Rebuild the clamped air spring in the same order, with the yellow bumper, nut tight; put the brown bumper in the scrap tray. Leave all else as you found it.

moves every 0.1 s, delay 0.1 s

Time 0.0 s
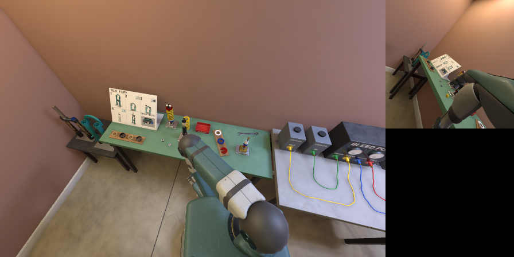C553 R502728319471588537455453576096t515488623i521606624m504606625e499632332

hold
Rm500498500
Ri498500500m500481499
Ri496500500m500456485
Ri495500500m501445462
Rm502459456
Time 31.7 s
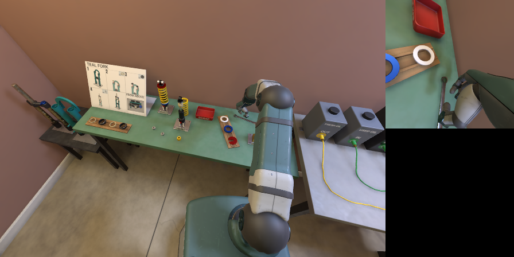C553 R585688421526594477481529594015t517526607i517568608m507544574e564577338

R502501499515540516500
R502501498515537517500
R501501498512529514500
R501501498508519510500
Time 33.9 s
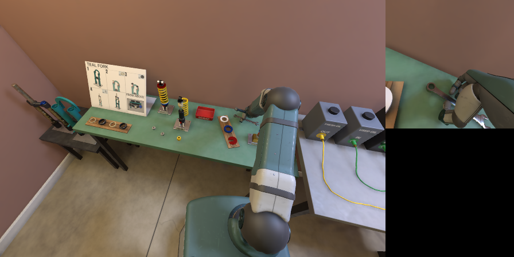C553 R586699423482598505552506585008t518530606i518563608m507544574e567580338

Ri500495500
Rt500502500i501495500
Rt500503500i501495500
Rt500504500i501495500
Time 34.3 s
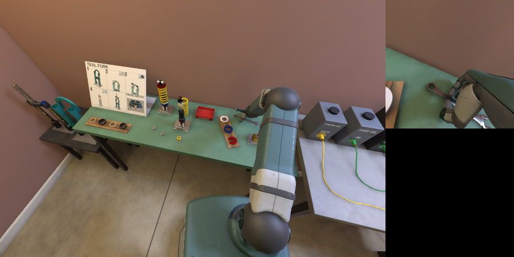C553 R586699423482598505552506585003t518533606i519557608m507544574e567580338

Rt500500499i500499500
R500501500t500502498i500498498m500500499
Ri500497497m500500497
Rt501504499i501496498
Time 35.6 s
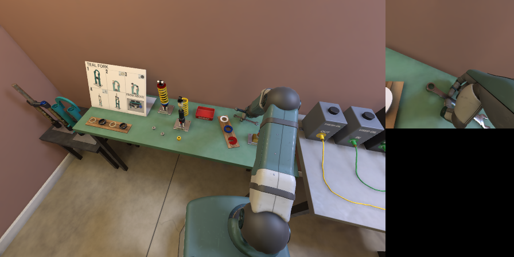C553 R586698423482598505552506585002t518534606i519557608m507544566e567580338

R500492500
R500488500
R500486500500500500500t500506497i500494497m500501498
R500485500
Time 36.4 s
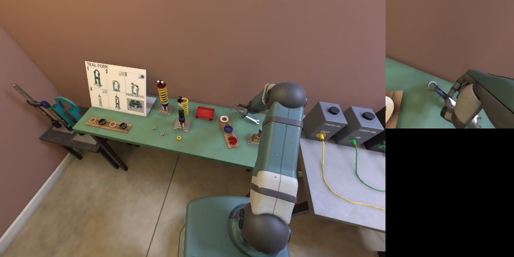C553 R586688423481598505552506585002t518534607i519555607m507545564e566572335

Rm500500499
hold
hold
R501495500t501507496i501494498
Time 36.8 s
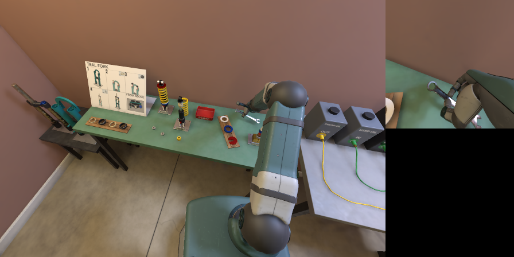C553 R586687423481598505552506585002t518534607i519555607m507545563e566572334

R501490500
R500487500
R500486500
R500488500
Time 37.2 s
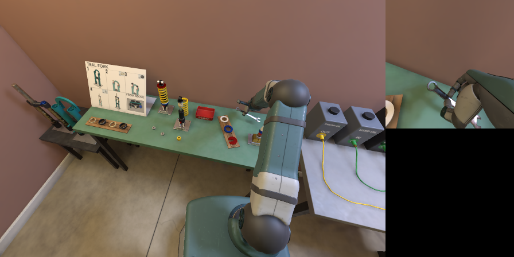C553 R586682423481598505552506585002t518534607i519555608m507545563e566569333

R501490500
R501494500
hold
hold
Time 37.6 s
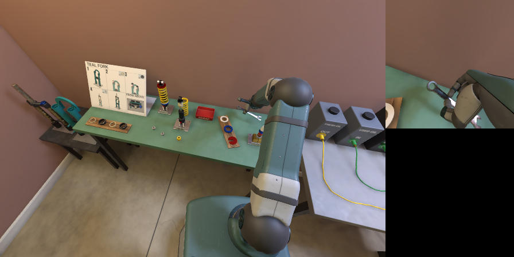C553 R586680423481598505552506585002t518534607i519555608m507545563e565567332

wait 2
R497489496496504504500
R493478492492508508500
R489466488488512511500
R487459484484516513500
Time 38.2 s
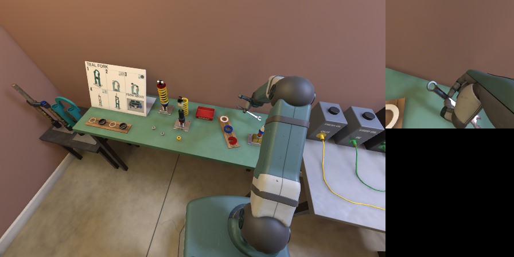C553 R583674420474596499558516580002t518534607i519555608m507545563e564563329

R485454482481518513500
R486454481481518512500
R492461480483516509500
R500471479486513506500
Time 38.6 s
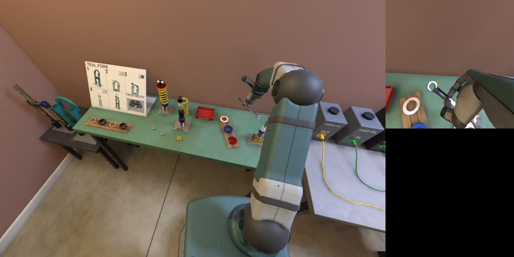C553 R577655412455588485570545555002t518534607i519555608m507545563e562556324

R508486481491507503500
R512497484
R508502491
hold
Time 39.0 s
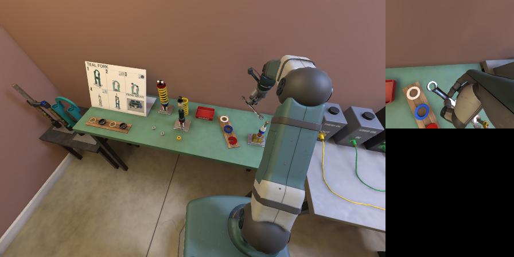C553 R580649405449584481573553543001t518534607i519555608m507545563e563554321

hold
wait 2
R501499499
R502498498500499500500
R503497496500498499500
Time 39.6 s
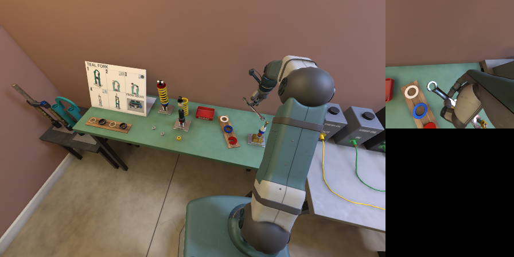C553 R580649404450584480572553544002t518534607i519555608m507545563e563554321

R503497496500497499500
R503498497
R502499497
R502499497
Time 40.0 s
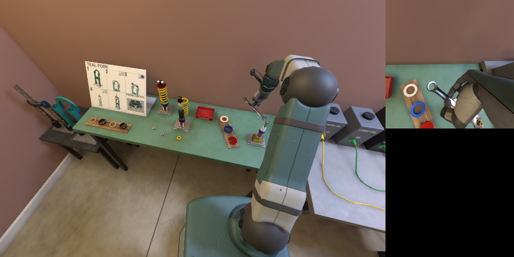C553 R581649403451584479571553546001t518534607i519555608m507545563e564553320

R503499498
R503500498t500508495i501495498
R503501498
R503501497
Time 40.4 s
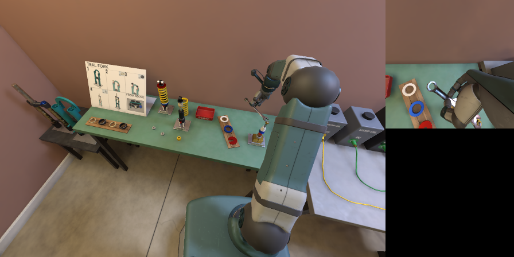C553 R582649402451584479571553546001t518534607i519555608m507545563e564552319

R503501497
R503502498
R503502498
R502501497
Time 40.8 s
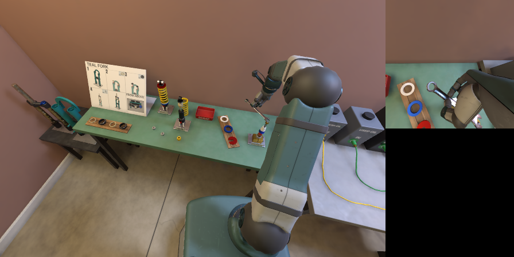C553 R584649401451585479571553546001t518534607i519555608m507545563e565552319

R502500497
R503500498
R503500498
hold
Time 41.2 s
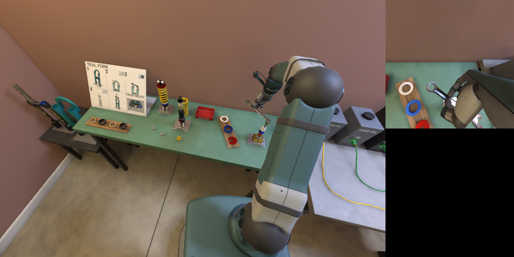C553 R585650400451585479571553546001t518534607i519555608m507545563e565552319

hold
R500500500
hold
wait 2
R498499501501502500500
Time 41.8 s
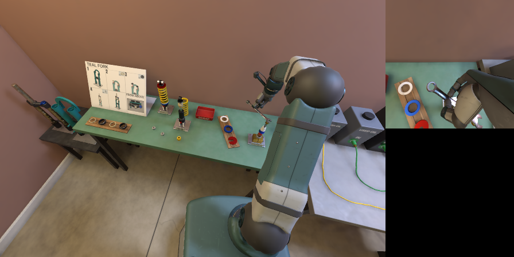C553 R585650399451585479571553546001t518534607i519555608m507545563e565552318

R495499503501505500500
R494499504
R494500505
R494500506
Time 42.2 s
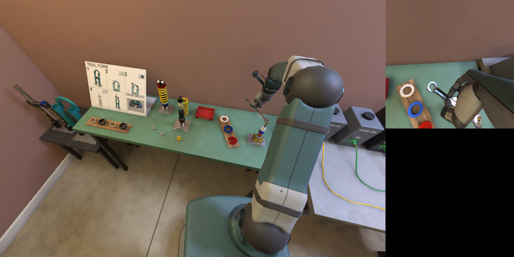C553 R583649401450585482573553543001t517534607i519555608m507545563e564552319

R493500506500500500500
R493502506
R493503505
R496502503
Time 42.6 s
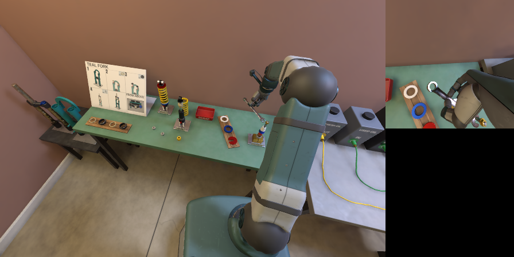C553 R580650404449584482573553543001t517534607i519555608m507545563e563553320

hold
R500500500
hold
hold
R501498500
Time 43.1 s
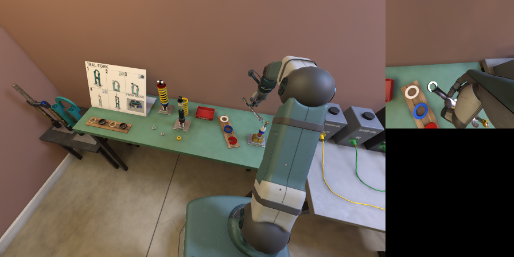C553 R579650404449584482573553543001t517534607i519555608m507545563e563553321

R501497498
R502496497501499500500
R502496497
R502497497501499500500
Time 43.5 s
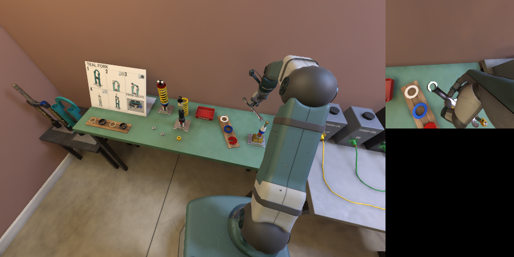C553 R580649403450585482573552544001t517534607i519555608m507545563e563552320

R502497497
R502496498
R502498498500500500500
R503500498
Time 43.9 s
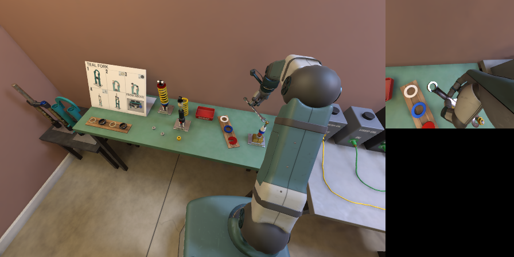C553 R581648402450585483573552545001t517534607i519555608m507545563e563551318

R503500497
R503500497
R503501497
R503501497
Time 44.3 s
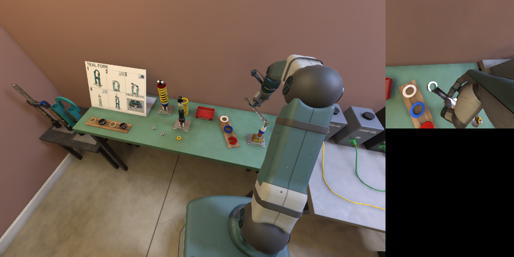C553 R582648401451585483573551545001t518534607i519555608m507545563e563551318

R500499500
R499499501500500500500
hold
hold
hold
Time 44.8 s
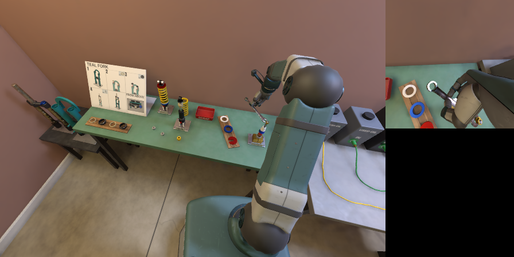C553 R582648401451585483573552545001t517534607i519555608m507545563e563551318

hold
Rt502508495i501496498
hold
hold
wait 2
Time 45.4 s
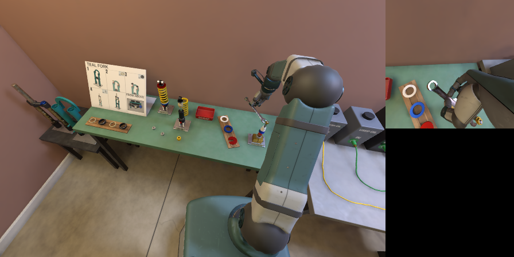C553 R582648401451585483573552545001t518534607i519555608m507545563e563551318

R500500499500499500500
R499499499
R499498500500499500500
R500499500
